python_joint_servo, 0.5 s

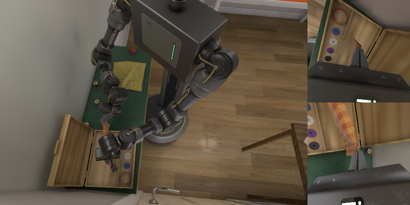R joints 29 15 -63 109 -12 -98 22, 492 -64 184, 59 -9 -81, 62 -59 52, 2. L joints 29 -6 -15 83 -2 -97 72, 619 118 187, 27 -4 -96, 78 -58 24, 2. Torso joints 905. Base. Camera 559 352 1155, -32 -27 -91, -69 72 3
right.servo_j([0.512, 0.257, -1.102, 1.907, -0.206, -1.710, 0.384])
right.gripper.move(0.002)
left.servo_j([0.510, -0.107, -0.255, 1.446, -0.033, -1.694, 1.263])
left.gripper.move(0.002)
torso.move(0.905)
base.move(0.000, 0.000, 0.000)

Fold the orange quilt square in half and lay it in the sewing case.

right.servo_j([0.591, 0.121, -1.013, 1.586, -0.167, -1.651, 0.364])
right.gripper.move(0.005)
left.servo_j([0.714, -0.178, -0.014, 0.970, -0.151, -1.263, 1.030])
left.gripper.move(0.000)
